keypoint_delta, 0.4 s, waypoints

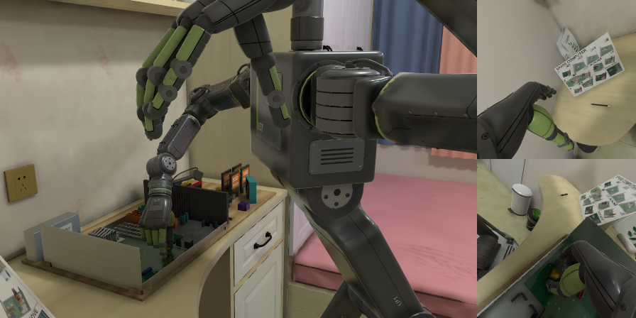R -188 492 984, 11 99 -1, -12 0 -99, 21, tips 15 22 124, 15 72 125, 7 43 74, -10 41 66, -21 40 59. L -17 57 373, -1 100 2, 97 0 24, 96, tips 15 12 123, 21 -106 124, 4 -106 125, -13 -107 122, -28 -104 102. Base. Camera 531, 0 25 97, 100 1 0

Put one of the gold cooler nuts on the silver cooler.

R561510493385484508386483517t500500500i501500500m500500500r500500499l500500500 L500500500 B500500500
